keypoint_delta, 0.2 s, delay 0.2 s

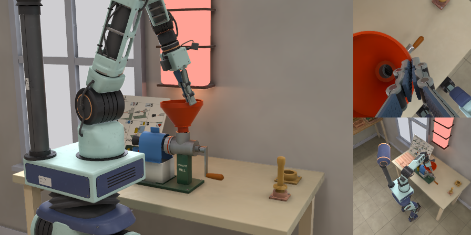R 45 240 1508, 34 94 8, 45 -8 -89, 3. Base. Camera 573, 0 20 98, 100 1 0

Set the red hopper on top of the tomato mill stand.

R506507489496500507492503515 B500500500
